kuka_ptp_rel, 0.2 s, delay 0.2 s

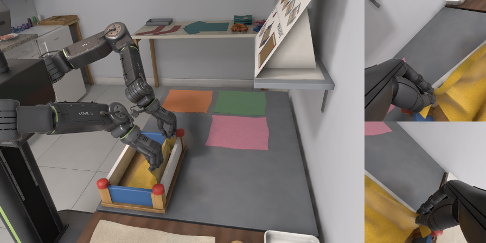R joints 114 26 -124 101 67 -54 86, 581 -82 132, 0 0 -100, 100 1 0, 0, tips 13 33 105, 18 44 106, 4 42 104, -11 38 102, -23 40 92. L joints 112 28 -125 102 64 -54 87, 579 99 114, 0 0 -100, -100 -1 0, 0, tips 14 -31 104, 19 -42 106, 2 -37 105, -11 -38 103, -24 -40 92. Torso joints 645. Base. Camera 859 -742 713, -22 83 -52, 97 21 -7

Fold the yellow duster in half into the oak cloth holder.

R: PTP_REL {A1 2.19, A2 1.25, A3 1.23, A4 2.42, A5 3.01, A6 -1.98, A7 -1.03}
L: PTP_REL {A1 2.23, A2 0.82, A3 1.17, A4 2.48, A5 3.16, A6 -3.00, A7 0.67}
